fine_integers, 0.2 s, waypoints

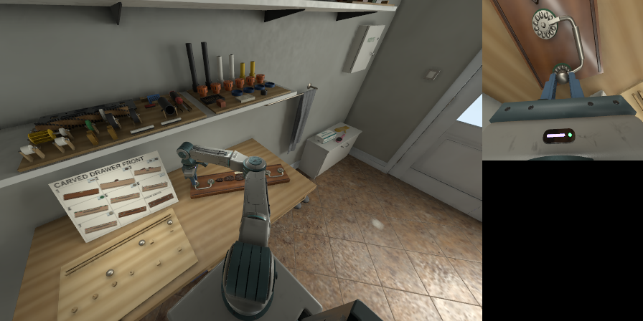R 630 -121 57, 0 1 -100, -73 68 1, 23. Base. Camera -14 94 772, 55 -50 -67, -67 -74 0
63045,-12095,5742,-12504,28803,116,2305,0,0,0

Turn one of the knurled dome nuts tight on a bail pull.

63045,-12095,5942,-12504,28804,117,3305,1,-2,-4
